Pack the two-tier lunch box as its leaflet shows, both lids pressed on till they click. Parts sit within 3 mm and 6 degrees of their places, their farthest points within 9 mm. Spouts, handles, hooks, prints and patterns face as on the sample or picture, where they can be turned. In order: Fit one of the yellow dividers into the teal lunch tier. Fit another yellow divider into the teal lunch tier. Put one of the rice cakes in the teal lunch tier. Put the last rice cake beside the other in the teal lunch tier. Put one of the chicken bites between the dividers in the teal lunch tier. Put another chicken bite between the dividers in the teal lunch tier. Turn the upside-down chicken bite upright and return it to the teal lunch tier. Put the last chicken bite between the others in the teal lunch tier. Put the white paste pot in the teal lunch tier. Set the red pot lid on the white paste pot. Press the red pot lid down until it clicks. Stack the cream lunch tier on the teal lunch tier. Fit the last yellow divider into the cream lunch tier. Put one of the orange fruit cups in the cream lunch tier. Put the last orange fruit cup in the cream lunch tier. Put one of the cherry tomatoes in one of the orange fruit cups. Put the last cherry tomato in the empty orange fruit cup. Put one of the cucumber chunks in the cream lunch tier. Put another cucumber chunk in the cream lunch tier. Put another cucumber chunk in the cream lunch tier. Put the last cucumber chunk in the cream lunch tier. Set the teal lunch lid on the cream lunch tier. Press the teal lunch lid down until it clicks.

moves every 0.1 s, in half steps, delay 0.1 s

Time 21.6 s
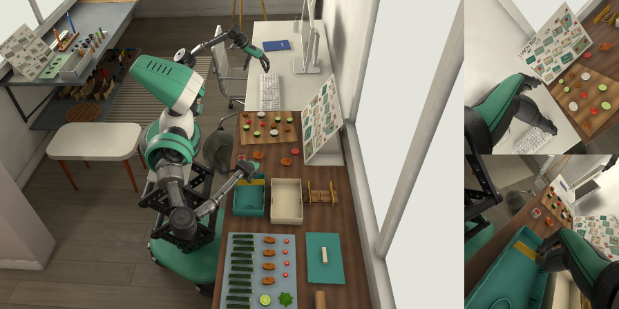C544 R502822540512599505505495600000t515539624i523552626m507552626r490542556l478542551e440780453 L516764680501600502404500526096t515512623i521394624m504394625r487393622l472396602e422757704

R497500501
R502504501501500506500
R503506499502500508500
R503510499501500510500
R503512499500500507500t502517494i499492497m499490495r500501500
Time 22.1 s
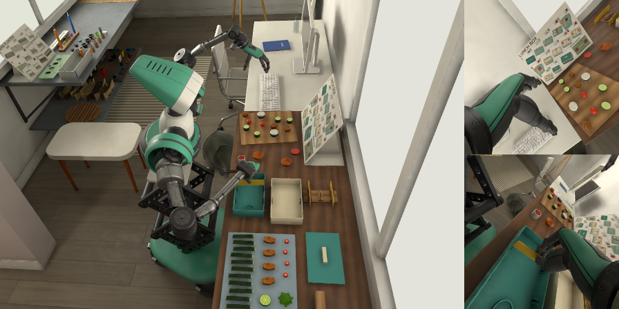C544 R502822540508599506505493600000t515539624i523552626m507552626r490542556l478542551e441781453 L516764680501600502404500526096t515512623i521394624m504394625r487393622l472396602e422757704

hold
R500502500
hold
hold
R502506501
R502510501499502502500
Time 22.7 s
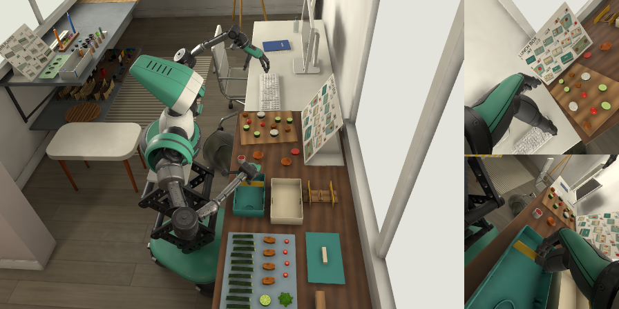C544 R502824540505600506505493600000t516539624i525553626m508552626r490543556l478542551e442782454 L516764680501600502404500526096t515512623i521394624m504394625r487393622l472396602e422757704

R500516500
R500520500498500499500
R500526500
R500526500
R498522499
